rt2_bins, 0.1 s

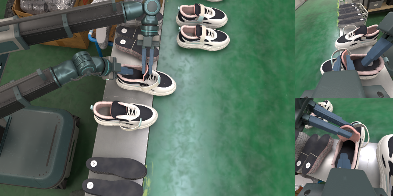R 658 243 88, 56 31 -77, 14 -95 -28, 0. L 728 240 122, 4 -78 -62, -100 0 -6, 14. Camera 789 -225 1087, -4 34 -94, 99 12 0

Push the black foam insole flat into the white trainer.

0 128 128 126 119 128 122 255 128 128 128 128 128 128 224
